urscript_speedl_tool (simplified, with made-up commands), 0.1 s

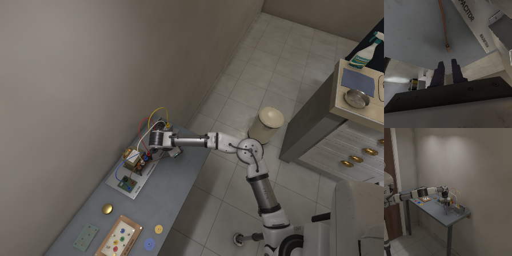R 3 893 449, 42 87 27, -52 -2 85, 18. Base. Camera 960, 6 84 54, 100 -7 0

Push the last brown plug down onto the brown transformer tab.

speedl(in_tool([0.004, 0.033, 0.049, 0.04, 0.22, 0.03]), a=5)
rq_move(214)
set_base([0.000, 0.000, 0.00])
